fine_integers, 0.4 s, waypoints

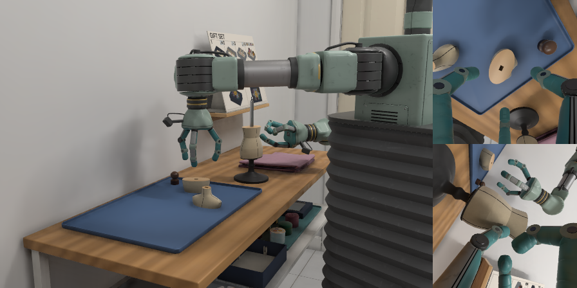R 469 94 983, 35 94 0, 0 0 100, 10, tips 0 0 147, 16 10 108, -17 10 108. L 486 354 943, 0 0 -100, 98 20 0, 87, tips 0 51 147, 44 -26 147, -45 -26 147. Base. Camera -539 1095 1228, 77 -61 -19, -62 -78 -1
46922,9446,98338,3688,20301,20288,953,0,11,14687,1612,975,10837,-1673,972,10839,48559,35386,94270,19820,24359,-83,8674,0,5119,14676,4394,-2563,14693,-4492,-2628,14656,0,0,0

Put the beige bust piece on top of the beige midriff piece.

46839,9104,98022,3688,20289,20300,964,0,-7,14599,1556,919,10848,-1690,1000,10853,48539,36030,86793,18704,25256,47,8689,0,5075,14679,4424,-2579,14694,-4476,-2623,14652,1,-2,-4
